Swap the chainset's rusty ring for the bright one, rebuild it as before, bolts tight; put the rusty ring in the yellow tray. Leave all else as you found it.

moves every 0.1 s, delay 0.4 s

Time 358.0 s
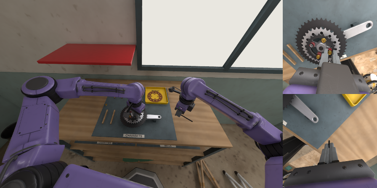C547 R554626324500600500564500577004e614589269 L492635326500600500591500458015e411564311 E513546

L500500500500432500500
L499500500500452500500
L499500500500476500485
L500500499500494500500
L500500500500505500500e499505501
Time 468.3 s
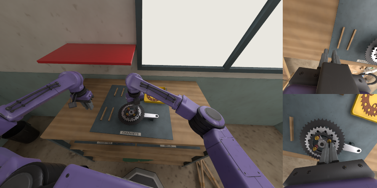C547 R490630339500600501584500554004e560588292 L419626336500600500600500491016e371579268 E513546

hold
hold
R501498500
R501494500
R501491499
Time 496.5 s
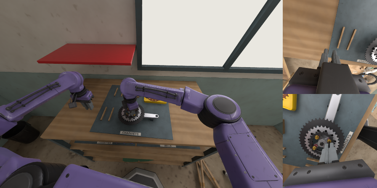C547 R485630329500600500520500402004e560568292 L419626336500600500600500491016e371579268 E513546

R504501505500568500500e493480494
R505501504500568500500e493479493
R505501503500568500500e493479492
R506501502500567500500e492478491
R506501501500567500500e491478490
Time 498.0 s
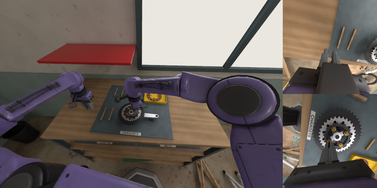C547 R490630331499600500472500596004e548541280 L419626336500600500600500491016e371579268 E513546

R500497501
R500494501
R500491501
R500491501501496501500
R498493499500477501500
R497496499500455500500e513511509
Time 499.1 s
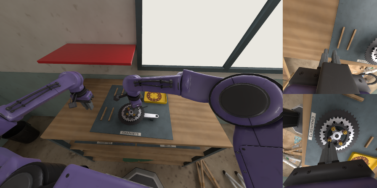C547 R490627331500600500446500584004e551542281 L419626336500600500600500491016e371579268 E513546

R495499500500434500500e509521510
R495499499500434500500e508522510
R495499499501433500500e506522509
R494498499501433500500e504522508
R494498500501433500500e503522507
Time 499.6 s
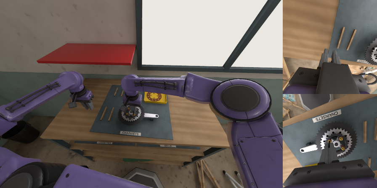C547 R487627330500600500400500498004e556551287 L419626336500600500600500491016e371579268 E513546

R495499500500434500500e501523507
R495499500500434499500e499523506
R495499499500434500500e499521505
R494499499501433500500e500522504
R495500499501433500500e498522504
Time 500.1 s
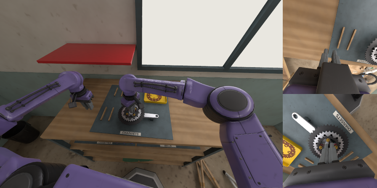C547 R485626330500600500451500413004e558561290 L419626336500600500600500491016e371579268 E513546

R495500499501433500500e498523503
R495500500500434500500e496522502
R495500500500434500500e496521501
R496500500500434500500e494521501
R496501499501433500500e495521501
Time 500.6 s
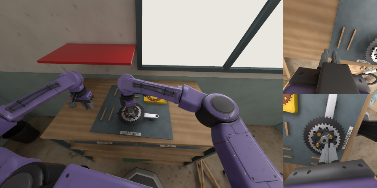C547 R483626330500600500540500408004e558569292 L419626336500600500600500491016e371579268 E513546

R496501499501433500500e493522500
R496501499501433500500e494521499
R497502500500434500500e493521498
R498503500500435500500
R498504500500440500500e494520497
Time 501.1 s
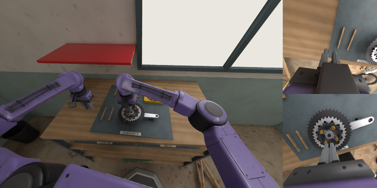C547 R480625330500600500600500497004e555580293 L419625336500600500600500491016e371579268 E513546

R499505500501449500500e493518498
R500504500500467500500
R500502500
R500501499500495500500
hold
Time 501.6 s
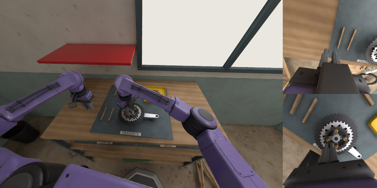C547 R479627330499600500557500582004e552590292 L419626336500600500600500491016e371579268 E513546

hold
hold
hold
hold
R500501501
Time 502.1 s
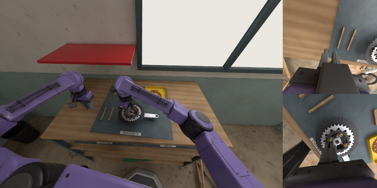C547 R479628330500600500539500592004e552591291 L419626336500600500600500491016e371579268 E513546

R500503501
R500504500
R500504500
R500504499500501500500
R500503499500505500500
R500503499500513500500
R498501498500532500500e502493501
R497500496500551500500
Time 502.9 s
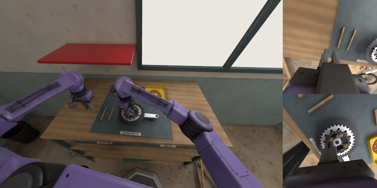C547 R479629330500600500539500592004e552592291 L419626336500600500600500491016e371579268 E513546

R496500496500563500500e502485502
R495501497499567500500e500482502
R494501498499569500500e498482501
R494501499500569500500e496480501
R494501500500569500500e496482501
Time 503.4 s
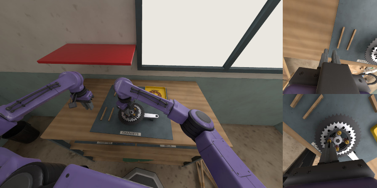C547 R478630329500600501574500567004e552588292 L419626336500600500600500491016e371579268 E513546

R494501501500569500500e495480499
R494501503500569500500e494480498
R495501504500570500500e492481498
R496501504500570501500e494481498
R497501505500569501500e494484498
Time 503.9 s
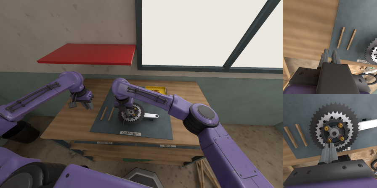C547 R476630329500600500595500468004e551579292 L419626336500600500600500491016e371579268 E513546

R498500506500569501500e494482497
R499500506500569500500e493483496
R501500506500569500500e494483496
R502500505500569500500e495484496
R503500505500569500500e495484496
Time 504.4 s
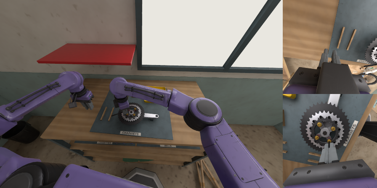C547 R474630330500600500517500401004e548571291 L419626336500600500600500491016e371579268 E513546

R504500504500569500500e497483495
R505500503500569500500e497482495
R505500502500569500500e498480493
R505500500500569500500e497480493
R505500499500569500500e497480492
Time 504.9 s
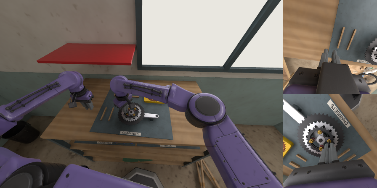C547 R475630333500600500421500438004e546563289 L419626336500600500600500491016e371579268 E513546

R505500498500570500500e496479491
R505500497500566500500e495480491
R503500498500546500500
hold
hold
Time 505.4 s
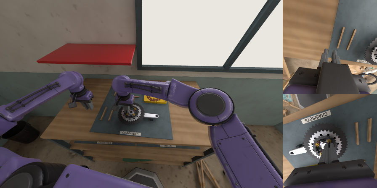C547 R477630333500600500408500539004e544554286 L419626336500600500600500491016e370579268 E513546

hold
hold
R500497500
R500494500
R500491500
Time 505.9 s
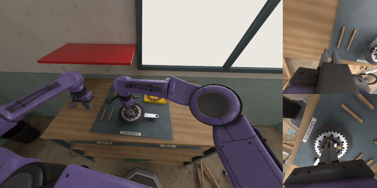C547 R478630333500600500439500579004e543551285 L419626336500600500600500491016e371579268 E513546

R500491500501497500500
R500494499500477500500
R500497499500455500500e509511507
R501500499500440499500
R501500500500435500500e513518510
R501500499500433500500
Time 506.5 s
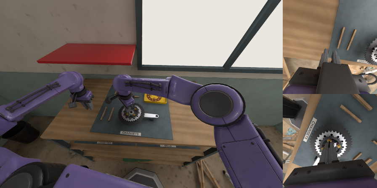C547 R478627333500600500437499578004e544550284 L419626336500600500600500491016e371579268 E513546

R501500498500433500500e511519509
R500500498501433500500
R500500498500433500500e509521507
R500500499500433500500
R501500499500433499500e505521506
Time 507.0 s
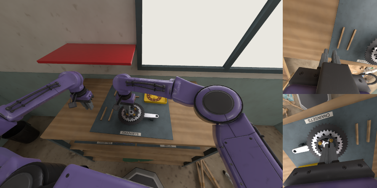C547 R479627332500600500400500496004e549557288 L419626336500600500600500491016e371579268 E513546

R501500499501433500500
R501500498501433500500e506521505
R501500498500433500500
R500500498500433500500e503522503
R500500499500433500500
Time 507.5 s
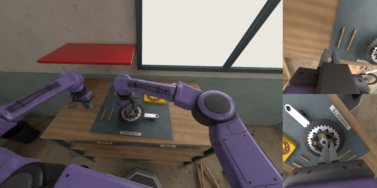C547 R479627331500600500444500417004e552564290 L419626336500600500600500491016e371579268 E513546

R500500499501433500500e502520502
R501500499501433500500e500521502
R501500499501433500500
R500500499500433500500e497521500
R500500499500433500500
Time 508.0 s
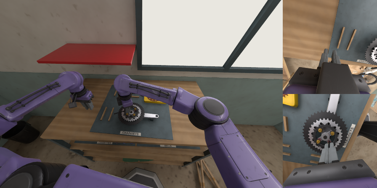C547 R479627331500600500552500415004e554575292 L419626336500600500600500491016e371579268 E513546

R500500498500433500500e496522499
R500500499501433500500
R500501498501432500500e496520498
R501501499501434500500
R501502499500439499500e495517497
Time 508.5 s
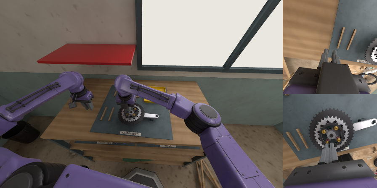C547 R479627330500600500600500502004e553584292 L419626336500600500600500491016e371579268 E513546

R501503500500449499500e497510498
R500503500500467500500
R500502500500484500500
hold
hold
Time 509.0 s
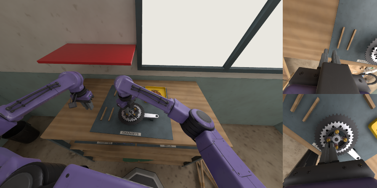C547 R479627330500600500552500585004e551591291 L419626336500600500600500491016e371579268 E513546

hold
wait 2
R499500500
R499501500
R499503500
R500504500
